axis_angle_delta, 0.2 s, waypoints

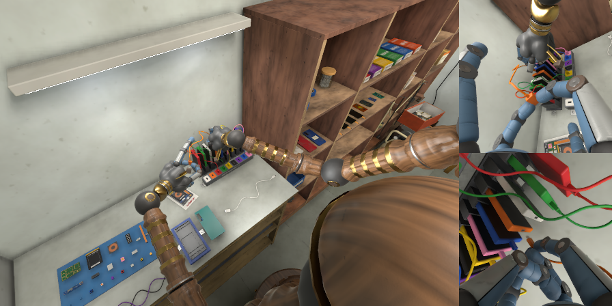R 892 -39 208, 80 -2 -60, 60 0 80, 0, tips 0 33 117, 9 0 176, 0 -8 151, -10 0 177. L 743 160 288, 48 -82 -31, -86 -51 0, 10, tips 0 15 161, 116 0 177, 0 -15 161, -116 0 177. Base. Camera 138 368 1020, 55 -38 -74, -59 -81 -3

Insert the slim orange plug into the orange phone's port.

right position: -0.2 0.1 -1.6; rotation: 0.15 0.36 -0.92 1.4; thumb: 0.0 0.2 0.5; index: -1.5 0.0 -1.0; middle: 0.0 -1.3 -1.1; ring: 1.6 0.0 -1.0
left position: -0.1 0.1 0.0; rotation: 0.60 0.25 -0.76 0.9; gripper: 0.0; thumb: 0.0 -1.1 -0.9; index: 0.0 0.0 0.0; middle: 0.0 2.0 -1.7; ring: 0.0 0.0 0.0
base: 0.1 0.0 0.0
